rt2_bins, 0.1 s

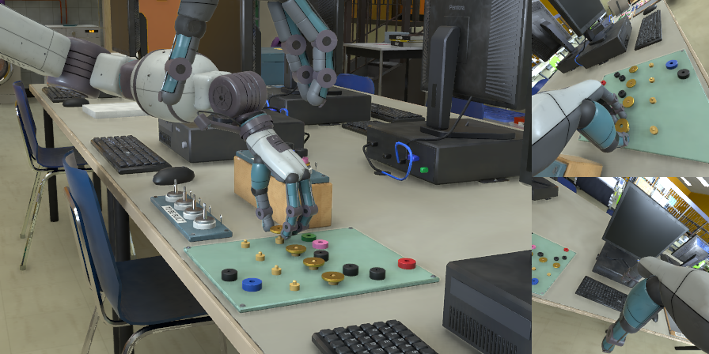R 585 -420 342, 0 0 -100, 100 0 0, 119, tips 21 -14 152, 30 130 154, 6 130 155. L 740 98 35, 0 1 -100, -65 76 0, 28, tips 21 -32 153, 34 -81 155, 9 -80 154. Base. Camera 459 -1159 428, 19 95 -23, 98 -20 1

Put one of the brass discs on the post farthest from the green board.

0 128 128 128 128 128 128 0 128 128 128 128 128 128 128 128 128 128 128 131 128 128 128 227 128 128 128 128 128 128 128 128 128 128 128 128
